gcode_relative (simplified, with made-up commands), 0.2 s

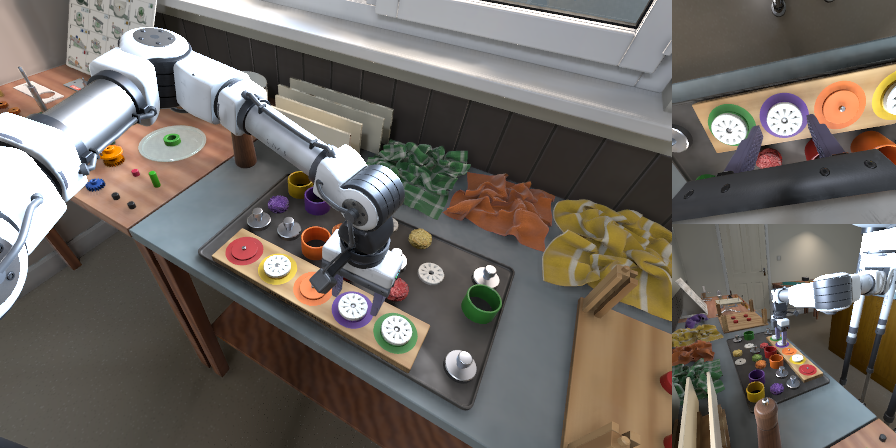R 562 -237 52, 0 0 -100, 0 100 0, 62. Base. Camera 247 -352 568, 62 32 -72, 49 -87 4

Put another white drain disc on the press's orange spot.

G91 G1 X20.4 Y-12.6 Z8.8 A0.0 B0.0 C0.9 S61.9
